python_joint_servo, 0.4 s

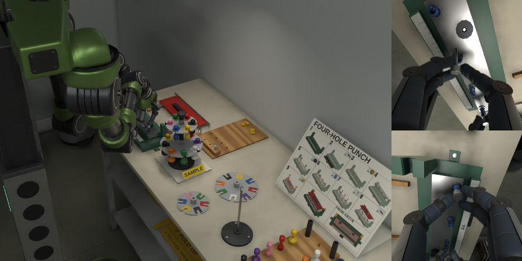R joints -60 30 69 -25 -72 -138, 422 280 899, -5 -5 -100, -94 -32 6, 6, tips 0 -11 145, 12 14 147, -12 9 145. L joints 40 -2 113 34 -92 121, 409 430 899, -4 3 -100, 90 -43 -5, 5, tips 0 13 144, 12 -10 145, -12 -8 145. Torso joints 675. Base. Camera -180 -1232 2038, 39 71 -58, 88 -47 2
right.servo_j([-1.042, 0.525, 1.201, -0.440, -1.260, -2.405])
right.gripper.move(0.006)
right.move_thumb(0.000, -0.011, 0.145)
right.move_index(0.012, 0.014, 0.147)
right.move_middle(-0.012, 0.009, 0.145)
left.servo_j([0.706, -0.038, 1.970, 0.585, -1.614, 2.106])
left.gripper.move(0.005)
left.move_thumb(0.000, 0.013, 0.144)
left.move_index(0.012, -0.010, 0.145)
left.move_middle(-0.012, -0.008, 0.145)
torso.move(0.675)
base.move(0.000, 0.000, 0.000)

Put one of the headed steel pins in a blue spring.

right.servo_j([-1.043, 0.524, 1.177, -0.444, -1.237, -2.392])
right.gripper.move(0.000)
right.move_thumb(0.000, -0.005, 0.143)
right.move_index(0.012, 0.005, 0.144)
right.move_middle(-0.012, 0.010, 0.145)
left.servo_j([0.706, -0.044, 1.951, 0.585, -1.594, 2.093])
left.gripper.move(0.003)
left.move_thumb(0.000, 0.012, 0.144)
left.move_index(0.012, -0.008, 0.145)
left.move_middle(-0.012, -0.009, 0.145)
